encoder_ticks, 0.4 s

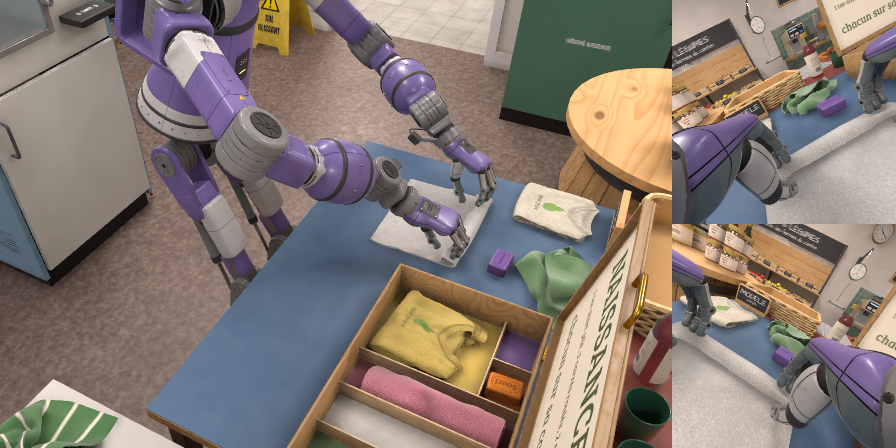R joints 88 33 -109 85 8 -38 103, 583 -85 831, 21 18 -96, 97 9 22, 24, tips 14 27 124, 21 66 125, 4 66 125, -12 67 121. L joints 53 28 -54 86 11 -45 54, 584 85 832, 21 -18 -96, -97 8 -23, 24, tips 15 -27 124, 21 -66 125, 4 -67 125, -13 -67 122. Torso joints 486. Base. Camera 786 -1007 1699, -33 67 -66, 89 45 0
3046,2425,809,3020,2143,1615,3217,24,14,27,124,21,66,125,4,66,125,-12,67,121,2647,2371,1433,3021,2177,1541,2665,24,15,-27,124,21,-66,125,4,-67,125,-13,-67,122,486,0,0,2048

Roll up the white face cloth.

3087,2411,771,3009,2240,1630,3181,31,15,24,124,21,69,125,4,69,125,-12,70,122,2676,2371,1420,3012,2246,1509,2631,32,15,-23,124,21,-71,125,4,-70,125,-13,-70,122,487,0,0,2048
